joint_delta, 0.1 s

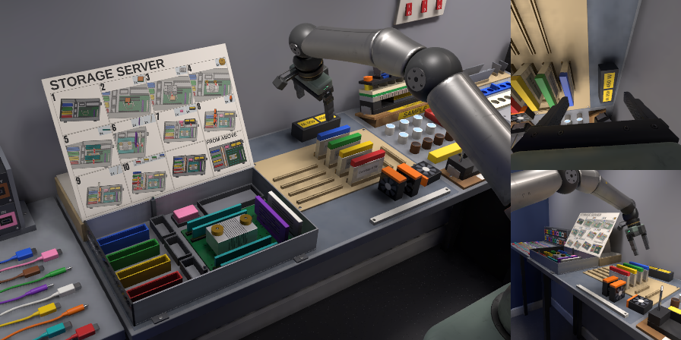R joints 0 59 4 47 -27 67 -83, 778 -59 127, 17 -36 -92, 98 10 14, 103. Torso joints 533. Camera -227 790 825, 68 -46 -57, -53 -85 4

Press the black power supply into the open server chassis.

R514557492414489507470505
